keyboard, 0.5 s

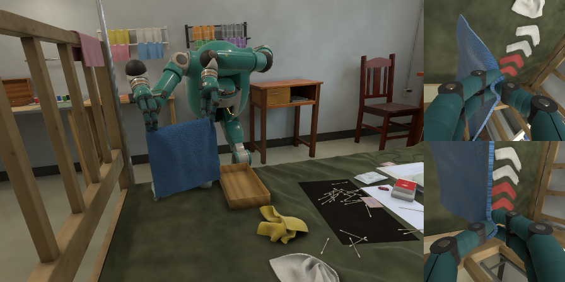R -206 190 735, 27 75 -61, 31 -67 -68, 0, tips 0 -7 146, 12 3 147, -12 4 147. L -19 191 819, -3 83 -56, 52 -47 -72, 0, tips 0 5 145, 12 0 145, -12 -2 147. Base. Camera 597, -2 32 95, 100 6 0

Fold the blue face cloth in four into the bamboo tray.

R> f52 L> a1 f52
